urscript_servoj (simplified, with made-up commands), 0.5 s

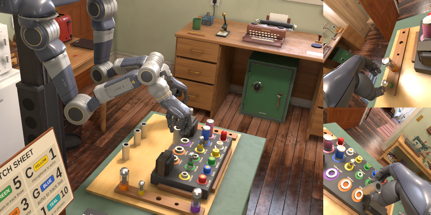R joints -9 29 -2 91 -1 -85 3, 535 -111 1029, -1 0 -100, 99 13 -1, 22, tips 16 28 124, 24 65 125, 6 64 126, -9 40 58, -21 40 52. L joints -12 3 1 106 -30 -88 52, 418 225 949, 0 0 -100, -71 -71 0, 34, tips 15 -23 124, 24 -71 126, 7 -71 125, -10 -40 66, -21 -39 60. Torso joints 710. Base. Camera 894 -1287 1754, -30 83 -46, 93 37 6
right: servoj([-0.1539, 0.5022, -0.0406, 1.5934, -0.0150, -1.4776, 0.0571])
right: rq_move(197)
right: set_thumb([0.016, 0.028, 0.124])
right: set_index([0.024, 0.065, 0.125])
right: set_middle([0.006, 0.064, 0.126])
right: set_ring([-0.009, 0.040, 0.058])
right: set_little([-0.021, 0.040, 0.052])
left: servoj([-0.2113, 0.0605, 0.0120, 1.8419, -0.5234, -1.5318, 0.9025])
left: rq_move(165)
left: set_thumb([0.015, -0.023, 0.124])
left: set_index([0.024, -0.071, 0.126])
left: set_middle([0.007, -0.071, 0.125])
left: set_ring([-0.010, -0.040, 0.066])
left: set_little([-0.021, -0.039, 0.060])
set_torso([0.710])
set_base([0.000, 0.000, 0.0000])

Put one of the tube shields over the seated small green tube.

right: servoj([-0.1164, 0.6530, -0.0227, 1.3331, 0.0105, -1.3589, 0.0054])
right: rq_move(237)
right: set_thumb([0.016, 0.042, 0.121])
right: set_index([0.023, 0.059, 0.123])
right: set_middle([0.006, 0.056, 0.123])
right: set_ring([-0.010, 0.042, 0.056])
right: set_little([-0.021, 0.041, 0.051])
left: servoj([-0.2118, 0.0487, 0.0115, 1.8256, -0.5257, -1.5098, 0.9153])
left: set_thumb([0.015, -0.022, 0.124])
left: set_index([0.024, -0.072, 0.126])
set_base([0.000, 0.000, -0.0001])
